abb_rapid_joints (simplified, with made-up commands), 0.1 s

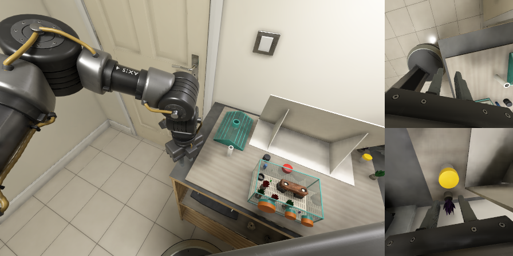R joints 85 76 -124 48 -37 20 105, 416 -835 867, 30 -16 -94, 47 88 0, 41. L joints 104 -7 -110 103 -66 9 48, 419 -34 962, -1 0 -100, 48 -88 0, 26. Torso joints 771. Base. Head -9 49. Camera 127 -12 1464, 65 -10 -75, -15 -99 0
T_ROB_R: MoveAbsJ [85.2,76.4,-124.2,48.2,-37.4,20.0,105.0], v10, fine, tool0;
T_ROB_R: g_MoveTo 41.3;
T_ROB_L: MoveAbsJ [103.7,-6.6,-109.7,102.7,-66.0,8.9,47.5], v10, fine, tool0;
T_ROB_L: g_MoveTo 25.9;
Set_torso [770.8];
Set_base [0.0,0.0,0.0];
Set_head [-8.7,48.7];

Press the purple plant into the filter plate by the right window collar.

T_ROB_R: MoveAbsJ [85.1,76.3,-124.2,48.0,-37.3,20.1,105.0], v10, fine, tool0;
T_ROB_L: MoveAbsJ [103.6,-6.7,-109.7,102.6,-66.0,8.9,47.5], v10, fine, tool0;
